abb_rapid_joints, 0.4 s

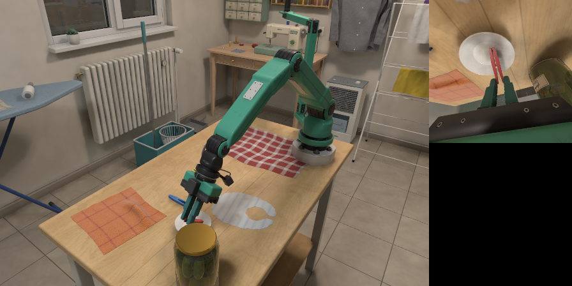R joints -35 46 80 22 0, 553 381 68, 43 30 -85, -57 82 0, 15. Camera 584 1046 673, -14 -87 -48, -99 15 0
MoveAbsJ [-34.6,46.2,80.4,21.7,-0.1], vmax, fine, tool0;
g_MoveTo 15.2;

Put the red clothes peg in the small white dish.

MoveAbsJ [-34.5,50.1,78.0,20.1,-0.1], vmax, fine, tool0;
g_MoveTo 14.1;
